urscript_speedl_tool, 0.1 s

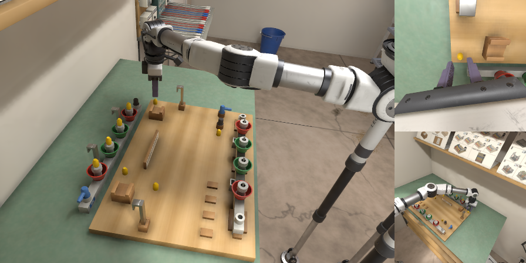R -107 574 905, 0 100 0, 11 0 -99, 31. Base. Camera 652, 6 64 77, 100 -9 0

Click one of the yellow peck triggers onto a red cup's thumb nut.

speedl(in_tool([0.001, -0.002, 0.013, 0.00, 0.00, 0.00]), a=5)
rq_move(184)
set_base([0.000, 0.000, 0.00])
